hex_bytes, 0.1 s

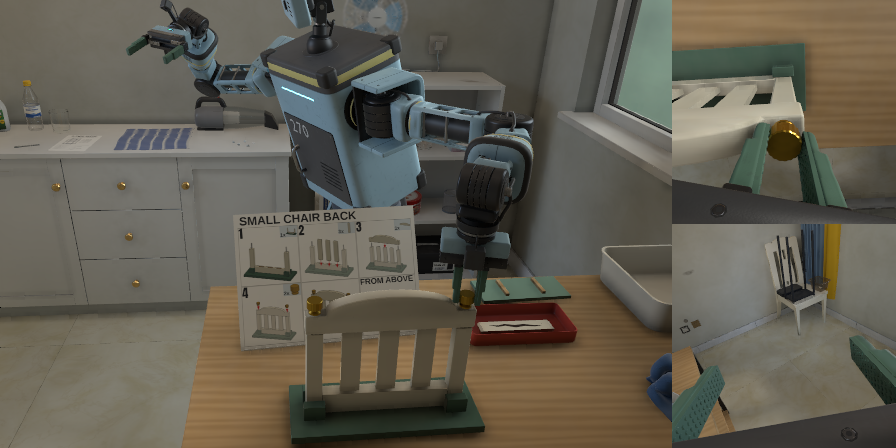R -496 273 1587, -40 29 -87, -92 -9 39, 110. L 246 551 860, 0 100 -1, 98 0 -18, 26. Base. Camera 812, 1 43 90, 100 -3 0

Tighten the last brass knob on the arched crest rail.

8008008008008008000007FD7FC8067FB802ABADA7800800800
